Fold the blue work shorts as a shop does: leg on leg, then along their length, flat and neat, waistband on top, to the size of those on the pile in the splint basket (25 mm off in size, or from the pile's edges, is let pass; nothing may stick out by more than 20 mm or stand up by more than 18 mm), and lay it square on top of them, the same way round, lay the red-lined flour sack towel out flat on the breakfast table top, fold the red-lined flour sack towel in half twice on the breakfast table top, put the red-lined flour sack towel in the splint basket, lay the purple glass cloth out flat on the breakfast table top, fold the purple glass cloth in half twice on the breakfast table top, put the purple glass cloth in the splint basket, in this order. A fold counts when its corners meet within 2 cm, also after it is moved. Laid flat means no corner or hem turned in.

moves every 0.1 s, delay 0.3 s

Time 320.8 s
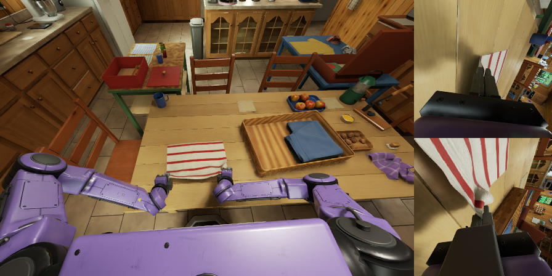C555 R529682324525564573495426567006e595619284 L445681315495567574495426567006e387587285

R501506480e497503499 L501507481e506514499
R501502490e498501500 L501503490
hold
L500500499
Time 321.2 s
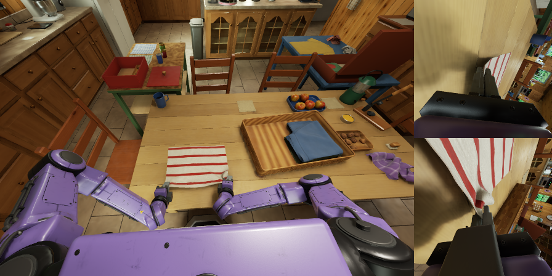C555 R530686314526561575495424564006e593621284 L445686305495565576495424564006e394592289

R500500500
hold
hold
hold
hold
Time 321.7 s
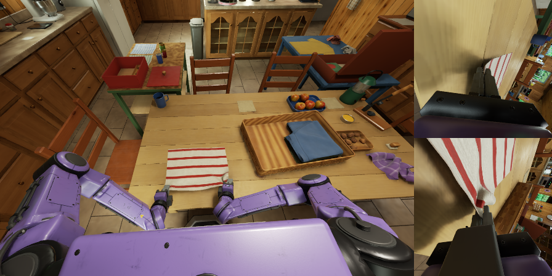C555 R530687311526561575495424564006e593621283 L445687302495565576495424564006e394594288

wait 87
R500500500501500500517 L500500500500500500516
hold
hold
R500500500
hold
hold
